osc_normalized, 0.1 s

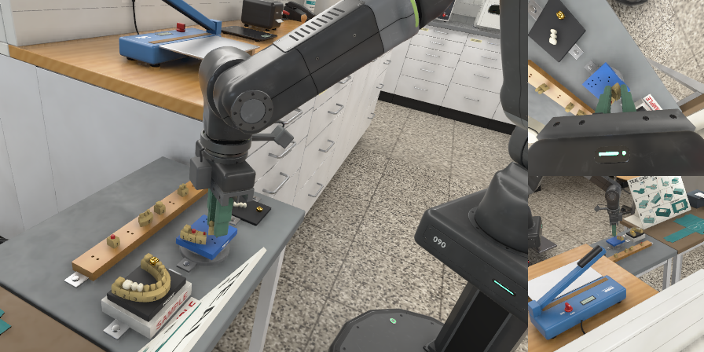R 588 -215 68, 0 0 -100, 7 100 0, 17. Camera 826 195 429, -53 -69 -49, -83 53 14

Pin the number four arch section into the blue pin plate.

[0.002, 0.001, -0.012, 0.000, 0.000, 0.000, 0.99]
